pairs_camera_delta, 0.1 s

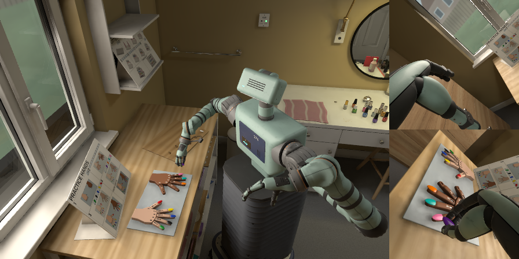R -69 189 1601, 2 83 56, -54 48 -69, 10, tips 13 29 105, 18 52 105, 3 52 105. L 194 212 870, -39 76 51, 92 30 26, 81, tips 13 10 103, 18 -89 104, 3 -90 105. Base. Camera 1930, -3 -82 -58

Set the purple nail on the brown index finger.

R: position x=-8 y=+37 z=-41 rotation rx=-0.5 ry=+0.3 rz=+0.2 grip=-10 thumb thumb_x=+0 thumb_y=+5 thumb_z=-1 index index_x=+0 index_y=-3 index_z=-1 middle middle_x=+0 middle_y=-1 middle_z=+0 | L: position x=+0 y=+0 z=+0 rotation rx=+0.1 ry=+0.0 rz=+0.0 thumb thumb_x=+0 thumb_y=+0 thumb_z=+0 index index_x=+0 index_y=+0 index_z=+0 | base forward=+0 left=+0 turn_left=+0.0
